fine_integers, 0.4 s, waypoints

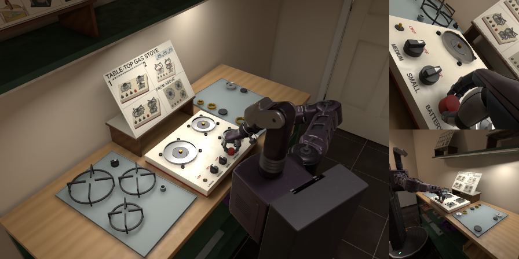R 450 -201 871, 0 -1 -100, 73 68 0, 23, tips 12 22 104, 20 57 105, 5 57 105, -8 34 51, -18 33 46. Base. Camera -372 504 1873, 65 -41 -64, -53 -85 0
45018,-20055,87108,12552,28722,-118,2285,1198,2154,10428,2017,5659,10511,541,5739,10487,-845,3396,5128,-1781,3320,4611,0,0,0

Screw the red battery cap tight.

45163,-19961,87166,20966,23342,12,807,1539,4584,9559,1814,4397,10127,500,4468,9997,-845,3396,4928,-1781,3420,4411,5,5,-3
